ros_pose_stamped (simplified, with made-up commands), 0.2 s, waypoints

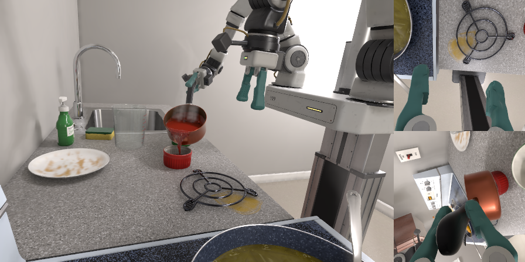R 444 -220 1133, 68 60 -43, -27 -35 -90, 16. L 446 201 1161, 4 -3 -100, -17 -99 2, 72. Camera 700 617 1221, -32 -91 -27, -95 31 8
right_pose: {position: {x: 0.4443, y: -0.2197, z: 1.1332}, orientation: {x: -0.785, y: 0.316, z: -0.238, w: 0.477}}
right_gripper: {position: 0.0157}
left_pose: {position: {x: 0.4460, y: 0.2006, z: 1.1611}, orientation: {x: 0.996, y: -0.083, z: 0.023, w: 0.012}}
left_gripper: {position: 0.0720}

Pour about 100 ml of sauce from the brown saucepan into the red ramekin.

right_pose: {position: {x: 0.4440, y: -0.2201, z: 1.1353}, orientation: {x: -0.778, y: 0.317, z: -0.238, w: 0.487}}
right_gripper: {position: 0.0004}
left_pose: {position: {x: 0.4457, y: 0.2006, z: 1.1612}, orientation: {x: 0.996, y: -0.083, z: 0.024, w: 0.012}}
